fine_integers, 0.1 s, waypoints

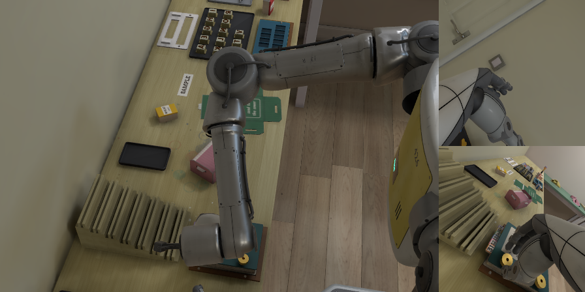R 492 31 58, 0 0 -100, -1 -100 0, 30, tips 15 28 134, 26 74 136, 7 74 135, -11 43 71. L 486 331 371, 79 -60 12, -61 -79 -2, 104, tips 9 10 133, 25 -112 135, 6 -113 135, -11 -113 131. Base. Camera 360 665 1176, 10 -64 -76, -98 -17 1
49198,3097,5756,-31381,228,-34,3013,1482,2772,13397,2552,7398,13583,663,7411,13534,-1098,4302,7131,48570,33149,37097,17155,-5974,19530,10370,877,991,13309,2492,-11247,13484,650,-11253,13532,-1138,-11320,13130,0,0,0

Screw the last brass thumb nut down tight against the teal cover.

49200,3148,5169,-31429,-1693,-39,2969,1467,2782,13397,2552,7252,13441,636,7404,13531,-1096,4302,7142,48650,33150,37064,17157,-5982,19536,10370,877,986,13311,2492,-11249,13484,650,-11251,13532,-1138,-11320,13130,69,1,0
